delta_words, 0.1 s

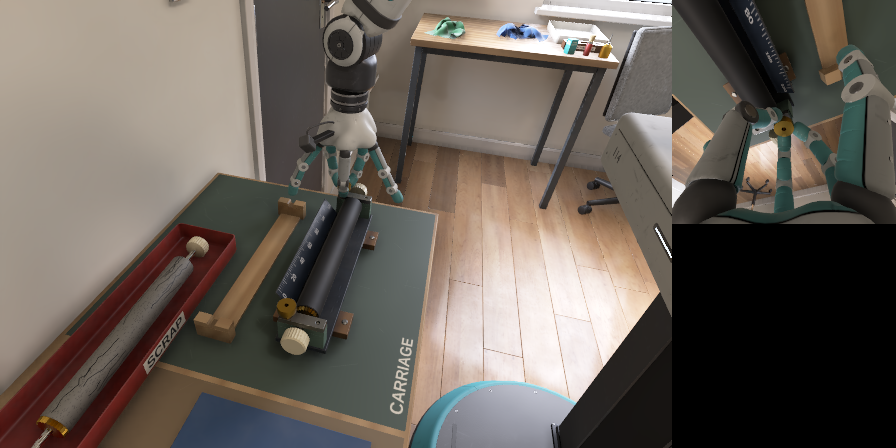R 33 414 648, 0 100 0, 8 0 100, 20, tips 0 -17 146, 89 -29 145, 11 14 146, -11 15 146, -97 -32 142. Base. Camera 495, 3 61 79, 100 -4 0

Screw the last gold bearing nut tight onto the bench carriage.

R up 1 cw 26 close 15t500509495i500500500m494494496r504494496l497499498 B500500500
